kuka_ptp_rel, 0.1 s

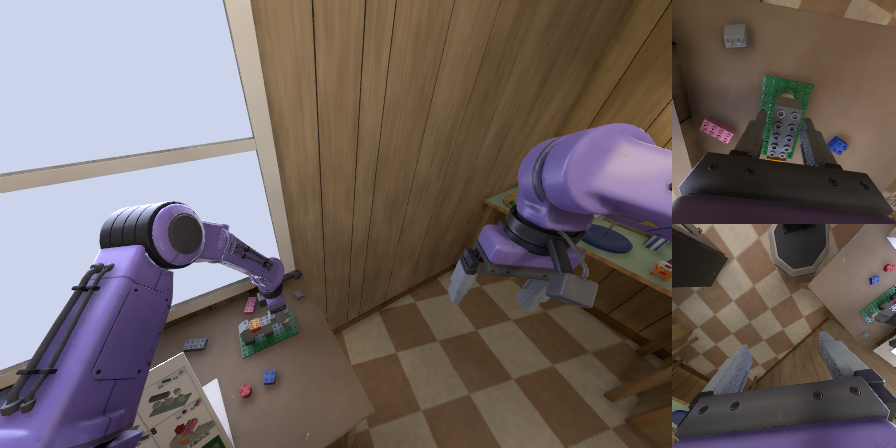R joints 153 54 60 118 -10 -118 96, 373 -201 489, 0 0 -100, 0 100 0, 94. L joints 118 9 6 91 -14 -33 147, 519 257 97, 1 0 -100, -83 -56 -1, 48. Torso joints 825. Base. Camera 136 11 794, 78 10 -61, 13 -99 0

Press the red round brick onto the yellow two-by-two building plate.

R: PTP_REL {A1 0.00, A2 0.04, A3 0.00, A4 0.08, A5 -0.04, A6 0.04, A7 0.02}
L: PTP_REL {A1 2.28, A2 0.53, A3 0.25, A4 1.36, A5 -0.34, A6 -1.27, A7 0.82}
